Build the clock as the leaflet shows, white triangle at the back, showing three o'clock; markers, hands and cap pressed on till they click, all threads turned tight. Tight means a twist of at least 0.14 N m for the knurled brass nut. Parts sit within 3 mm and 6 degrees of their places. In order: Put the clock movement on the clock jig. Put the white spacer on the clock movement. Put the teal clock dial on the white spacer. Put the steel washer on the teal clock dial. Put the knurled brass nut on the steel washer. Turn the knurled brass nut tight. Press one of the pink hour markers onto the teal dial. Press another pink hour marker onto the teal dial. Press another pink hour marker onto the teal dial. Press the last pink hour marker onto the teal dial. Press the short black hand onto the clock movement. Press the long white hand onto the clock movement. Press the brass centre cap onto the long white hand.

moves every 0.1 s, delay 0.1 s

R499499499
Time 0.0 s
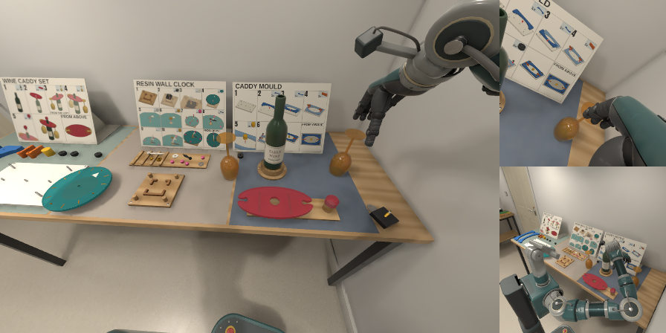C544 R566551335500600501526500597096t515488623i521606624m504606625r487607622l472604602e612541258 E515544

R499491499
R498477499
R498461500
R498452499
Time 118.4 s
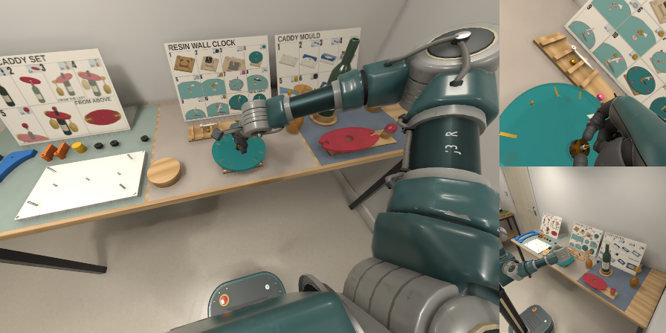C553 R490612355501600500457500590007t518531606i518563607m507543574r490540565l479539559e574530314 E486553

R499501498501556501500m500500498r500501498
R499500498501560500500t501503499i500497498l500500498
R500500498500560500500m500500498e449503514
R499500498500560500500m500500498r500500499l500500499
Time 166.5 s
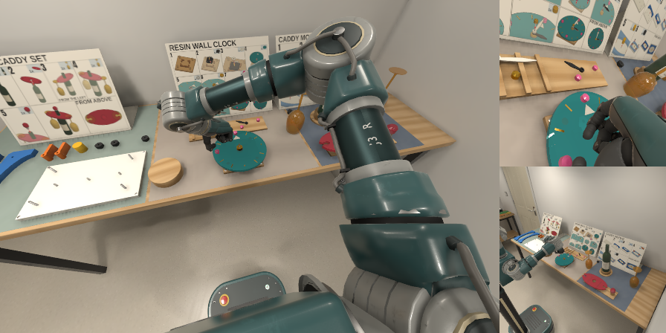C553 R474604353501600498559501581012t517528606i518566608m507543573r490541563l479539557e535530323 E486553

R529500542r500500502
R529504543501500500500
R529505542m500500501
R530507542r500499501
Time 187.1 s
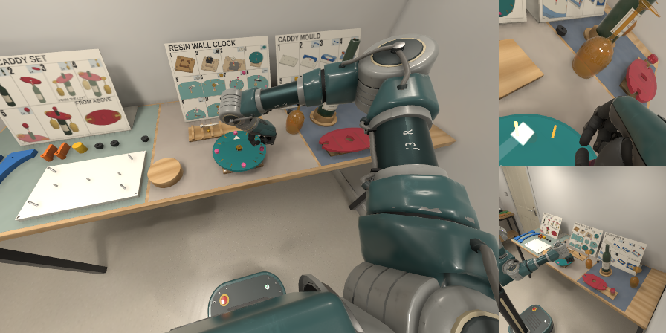C553 R510612359500600498588501548000t517538606i519556608m506543573r490540566l479539559e560534321 E486553

R500498496t500496500i499503500
R502492489501500500500t500491501i499509500
R503487483502500500500t500490501
R503488484t500493501
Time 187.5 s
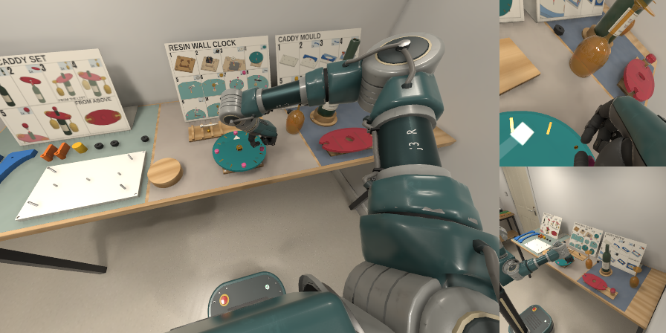C553 R511610355500600499588501548008t517531607i518564608m506544574r490541566l479539559e562533320 E486553

R501492488501500499500t500497499
R500496494
hold
hold
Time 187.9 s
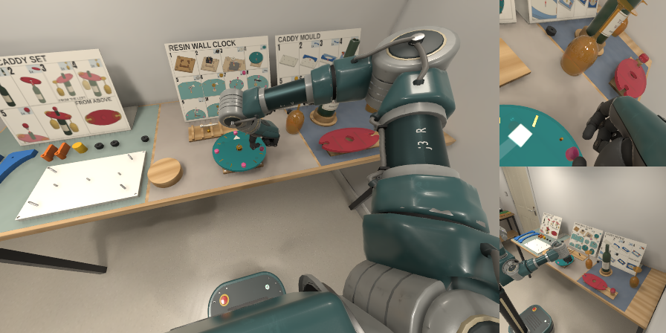C553 R511608353500600500588500548012t517528606i518566608m506544574r490541566l479539559e563531319 E486553

R499503498
R499507498
R499510498
R500511499
R500509499
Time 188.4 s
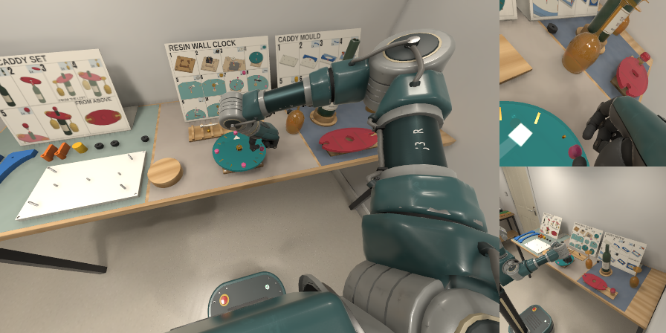C553 R511610352500600500588500548012t517528606i518566608m506544574r490541566l479539559e562533320 E486553

R499505499
hold
hold
Rt500502500i500497499
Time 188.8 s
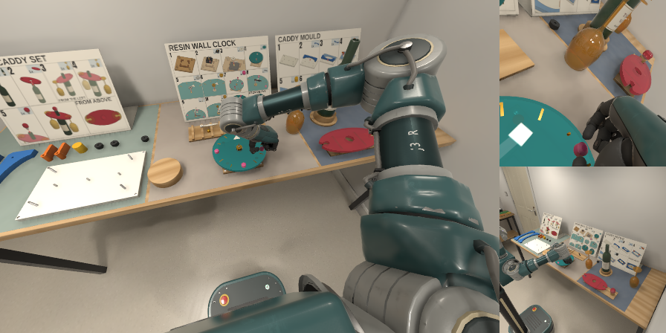C553 R511613352500600500588500548012t517528606i518566608m506544574r490541566l479539559e562534320 E486553

R500500499t500505500i500494499
hold
Ri500495500
Rt500502500i500495500
Rt500499500i500499500
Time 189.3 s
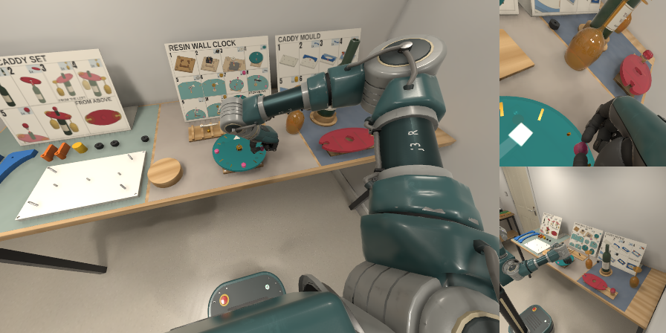C553 R511613352500600500588500548005t517532606i518560608m506544574r490541566l479539559e562534320 E486553

Rt500499499i500498499r500500499
Rt501502498i501497497m500500497r500500497l500500498
Rt501505498i501495497
Rt501504498i501496498m500500497r500500497l501500497
Rt500504499i501495499m500500497r500500497
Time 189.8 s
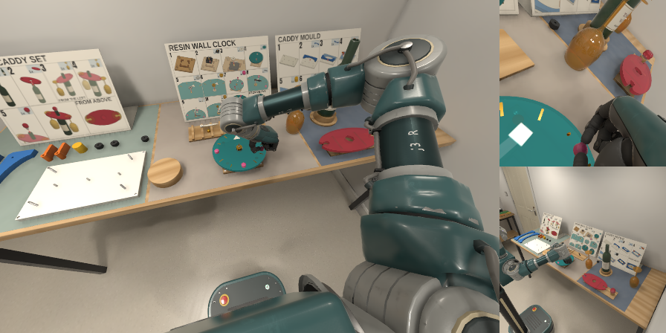C553 R511613352500600500588500548004t518533606i518559607m506544571r490540564l479539558e562534320 E486553

Rt500505498i501494498m500500497r500500497l501501498
Ri501493497m500500497r500500497l500500498
Rt500506498m500500497r500500497l500500498
hold
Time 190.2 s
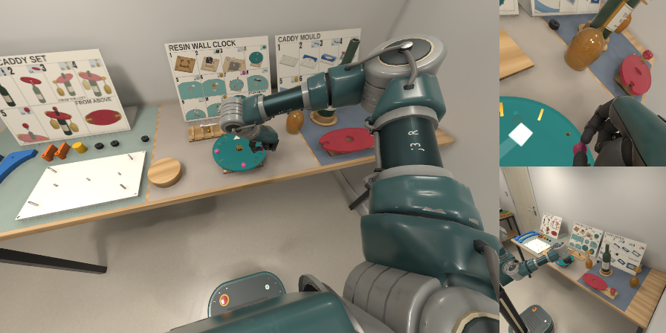C553 R511613352500600500588500548003t518533606i519559608m506544568r490540561l479540555e562534320 E486553

R499499500t500505498m500500497r500501497l500501498
R499494507
R498489514i501493497m500500497l500501498
R498487514
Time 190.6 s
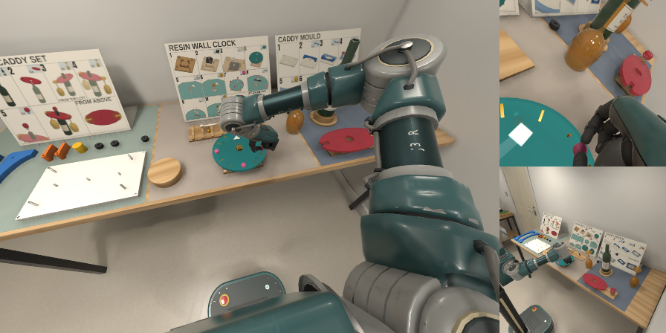C553 R511612354500600500588500548003t518533606i518559608m506544565r490541558l479540553e562534320 E486553

R498490511m500501498r499501499l500501499
hold
R499498501
Rr500501499
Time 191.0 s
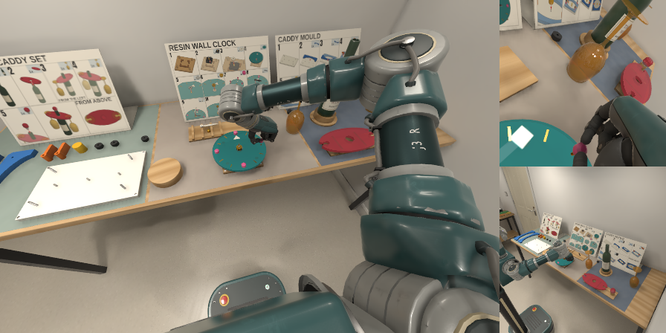C553 R510609359500600500588500548004t518533606i518559608m506545563r490542557l478541551e561533320 E486553

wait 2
R499502498
R500504498
R500506498
R500505498
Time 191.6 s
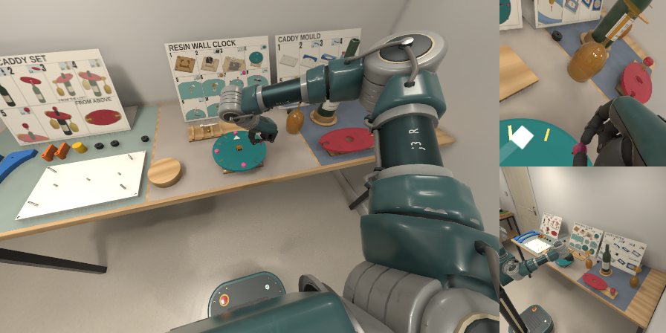C553 R510609358500600500588500548004t518533607i518559608m506545562r490543556l478542551e561533320 E486553

R499505498
R499505499
R499505499
hold
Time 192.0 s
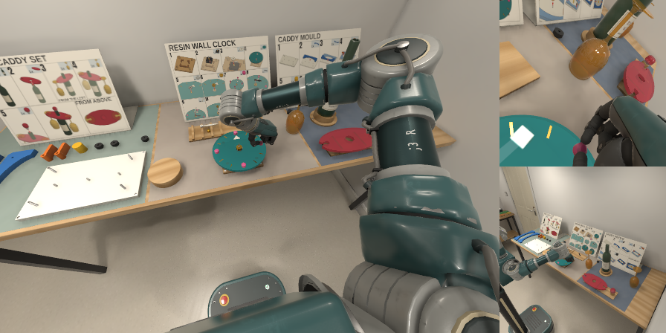C553 R510612358500600500588500548004t518533607i518559608m506545562r490543556l478542551e560534321 E486553

hold
hold
R498500499t500507497i502492496
R497500498t500508496i502490495
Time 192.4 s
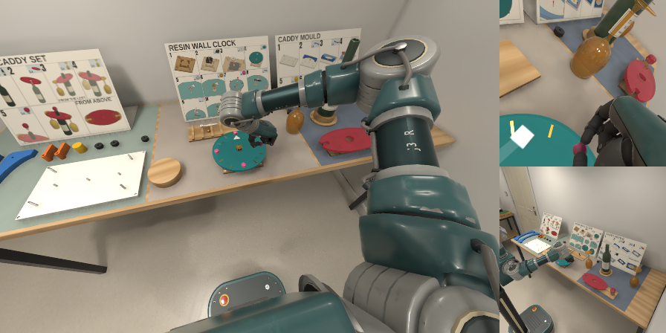C553 R510613358500600500588500548004t518533606i518559608m506545562r490543556l478542551e560535321 E486553

R496502498i502490494
R496505498
R496508498t501508496
R496510498
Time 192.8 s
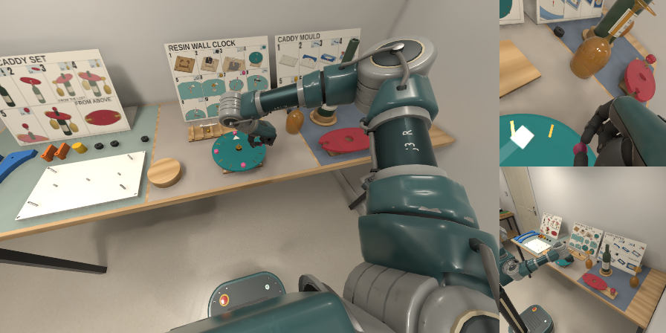C553 R510613358500600501588499548003t517533606i518559608m506545562r490543556l478542551e559535321 E486553

R497510498
hold
hold
R499503498
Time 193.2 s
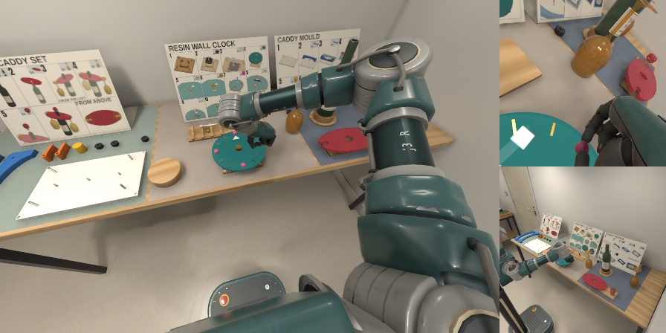C553 R509614359500600501588499548003t517534604i518561607m506545562r490543556l478542551e559536322 E486553

R501499499
R501497499
R500496498
R499496498
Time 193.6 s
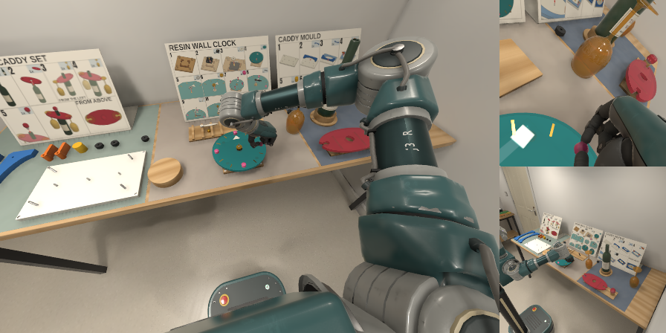C553 R510613358500600500588500548003t517534606i518560608m506545562r490543556l478542551e560535321 E486553

hold
Rt501509496i502490495
hold
Rt501507497i502492496
R499500499t500502499i500497499
R499501499t500499500i499500500
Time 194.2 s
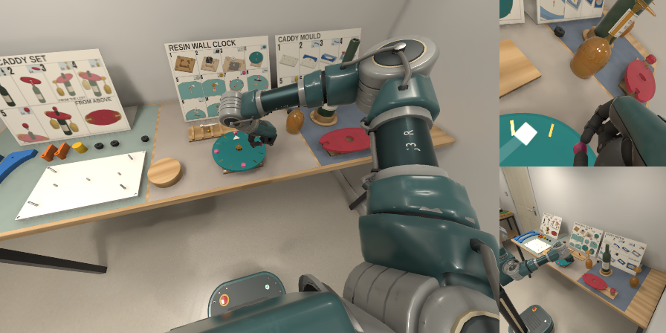C553 R510613358500600500588500548003t518534606i519559609m506545562r490543556l478542551e560535321 E486553

Rt500498500i499501500
Rt500497501i500502500
Rt500497500i500503499
R500499499t500495500i500506499m500499502r500499501l500499501
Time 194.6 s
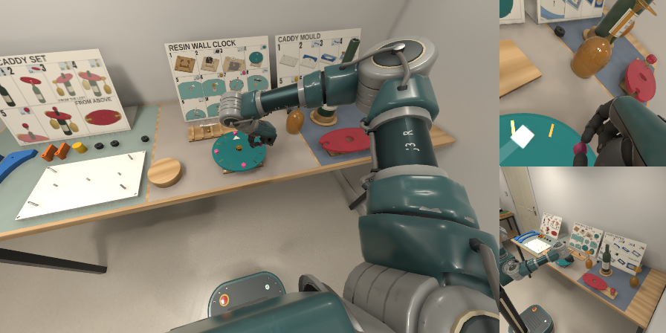C553 R510613358500600500588500548006t518532606i518561609m506545562r490543556l478542551e560535321 E486553

Rt500497500m500499506r500497503l500498504
R500499499m500498507r500498506l500499503
R500498499m500499507r500499504l501498503
R500489499i499500500m500500506r500500503l501499504
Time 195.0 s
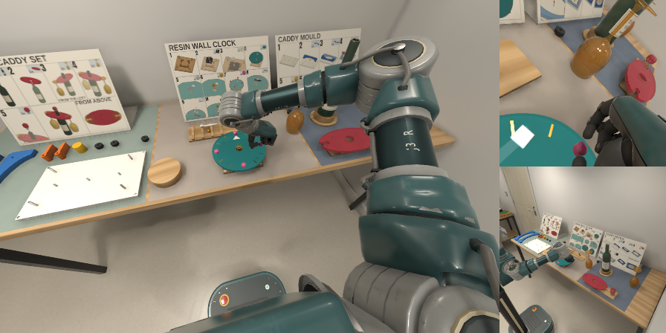C553 R510613358500600500588500548012t518528606i518567608m506543569r490540560l478540554e560535321 E486553

R499480499r500500502l501499504
R499476498i500499500r500500502
R499477498m500500501r500500502
R499486499m500500501r500500502l500500501
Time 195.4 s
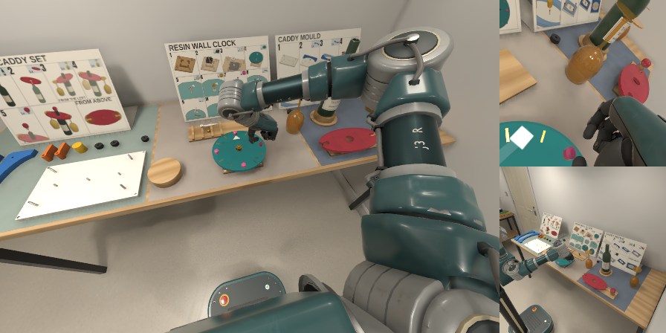C553 R510605358500600500588500548012t518528606i517566608m506543573r490540563l479539558e561532320 E486553

R499494499r500500502l500500501
Rr500500502
hold
R500500499
B506504500
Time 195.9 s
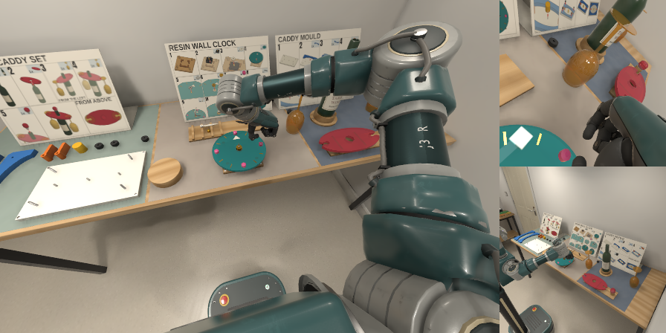C553 R510603358500600500588500548011t518528606i518566608m506543574r490540566l479539559e561530319 E486553

B516510500
B528517499
B537522500
B544526500
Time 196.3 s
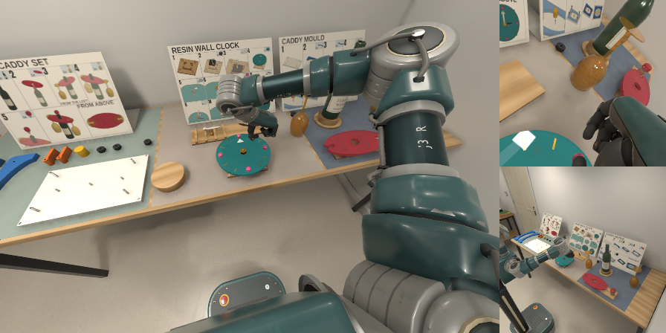C553 R510603359500600500588500548011t518528606i518566608m506543574r490540566l479539559e562530319 E486553

B547529499
B548529499
B545527499
B539524500
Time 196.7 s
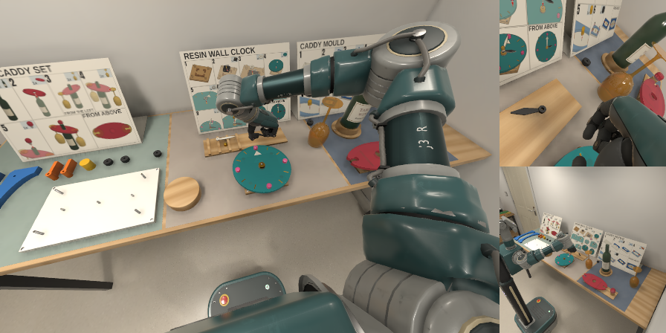C553 R510603358500600500588500548011t518528606i518566608m506543574r490540566l479539559e562530319 E486553

B530519499
B520512499
B509505500
hold
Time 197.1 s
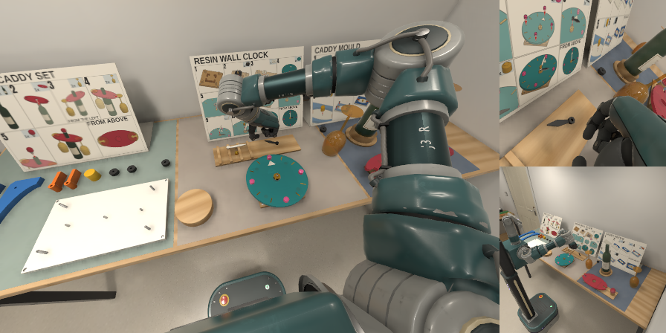C553 R511603358500600500588500548011t518528606i518566608m506543574r490540566l479539559e563530318 E486553

hold
hold
hold
hold
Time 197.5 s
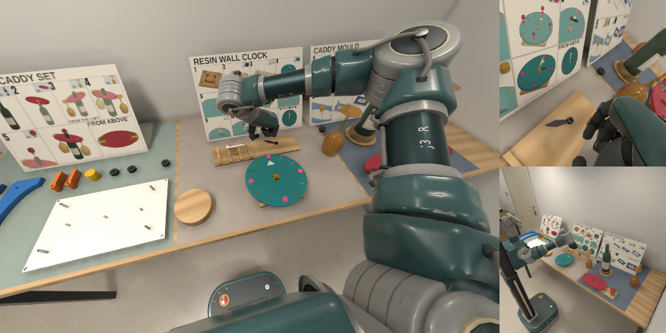C553 R510603358500600500588500548011t518528606i518566608m506543574r490540566l479539559e561530319 E486553

hold
hold
R508504504500494500500
R516508509500487500500t500501500i500499500
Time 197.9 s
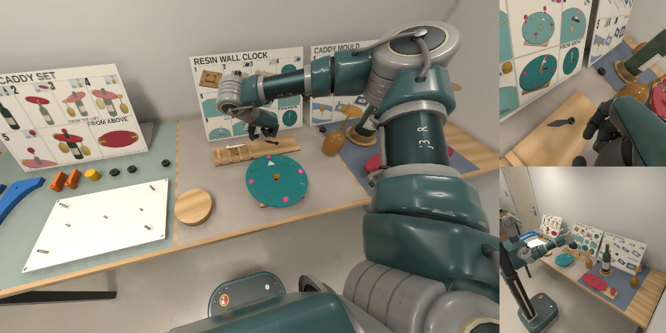C553 R510603358500600500587500549011t518528606i518566608m506543574r490540566l479539559e562530319 E486553

R522512512500484500500
R523512512500483500500
R523514512500483500500
R522515512500483500500
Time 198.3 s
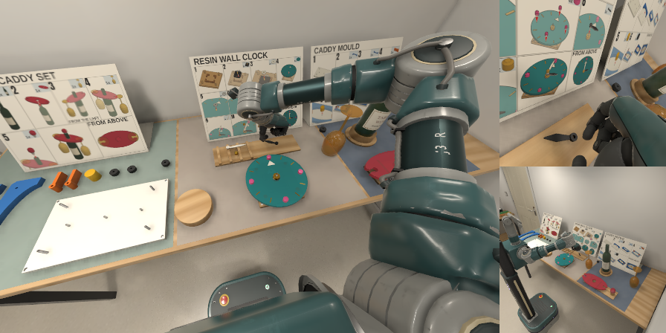C553 R519608364500600500574500568010t518529607i518565608m506543574r490540566l479539559e571532316 E486553

R519515510500485500500
R514513508501489500500
R508512504501494500500
R503510501
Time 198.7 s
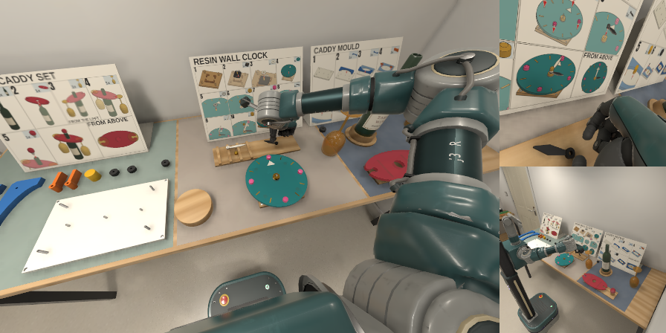C553 R527614368500600500560500580010t518529607i518565608m506543574r490540566l479539559e580536313 E486553

R500506499
R499501499
R499499499
hold
hold
